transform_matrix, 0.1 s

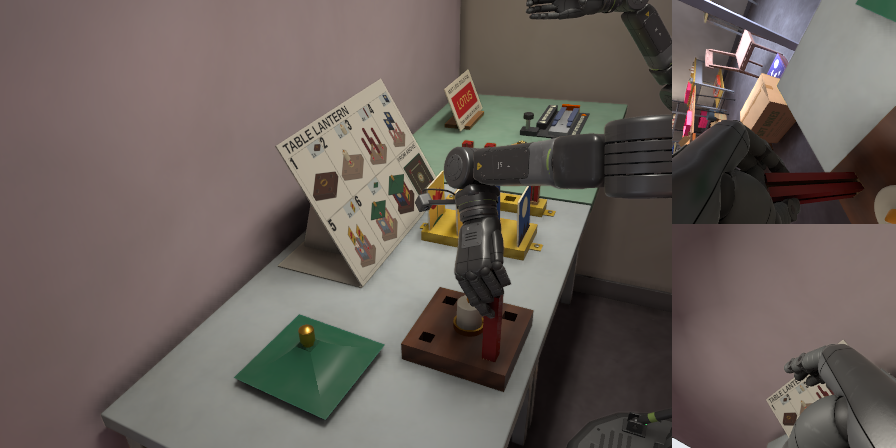R 438 -255 492, 16 99 3, 99 -17 3, 96, tips 15 -12 123, 21 106 124, 4 106 125, -13 107 122, -28 104 102. L 375 439 146, -44 -2 -90, -2 -100 3, 6, tips 13 -33 123, 15 -64 124, 7 -45 63, -10 -43 56, -22 -42 51. Base. Camera 199 1169 725, 46 -74 -49, -87 -48 -9
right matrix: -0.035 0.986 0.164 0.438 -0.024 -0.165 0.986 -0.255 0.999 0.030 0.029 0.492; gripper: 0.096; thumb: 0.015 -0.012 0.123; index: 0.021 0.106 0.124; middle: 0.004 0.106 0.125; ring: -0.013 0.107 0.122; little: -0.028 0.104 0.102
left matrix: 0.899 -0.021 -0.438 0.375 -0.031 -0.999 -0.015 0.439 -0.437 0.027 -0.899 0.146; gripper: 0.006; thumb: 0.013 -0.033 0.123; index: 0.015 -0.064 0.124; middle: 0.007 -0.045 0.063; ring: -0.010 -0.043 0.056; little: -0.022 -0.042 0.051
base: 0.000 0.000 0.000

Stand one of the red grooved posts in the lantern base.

right matrix: -0.033 0.986 0.164 0.439 -0.021 -0.165 0.986 -0.253 0.999 0.029 0.026 0.493
left matrix: 0.895 -0.023 -0.445 0.372 -0.039 -0.999 -0.026 0.441 -0.444 0.041 -0.895 0.128; gripper: 0.000; thumb: 0.020 -0.072 0.102; index: 0.024 -0.022 0.101; ring: -0.011 -0.043 0.056; little: -0.021 -0.042 0.052
